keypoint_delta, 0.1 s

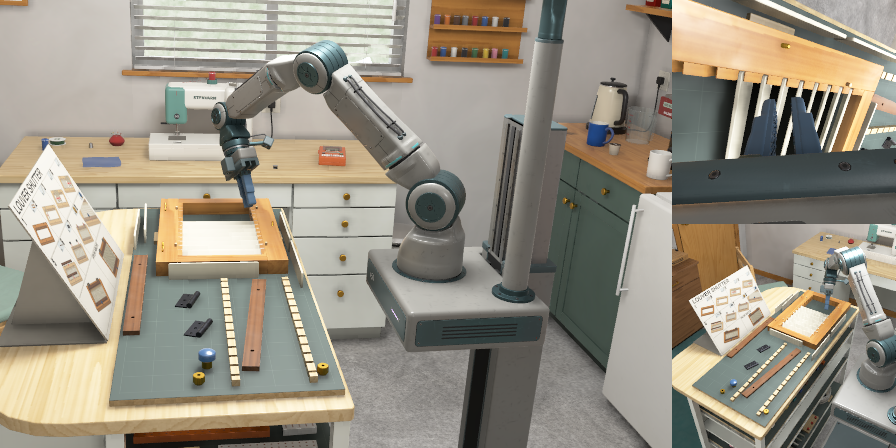R -179 606 1843, 30 83 -47, 44 -56 -70, 13. Base. Camera 708, 2 33 94, 100 -6 0

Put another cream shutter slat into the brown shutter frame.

R523492446499512543515521550 B500500500
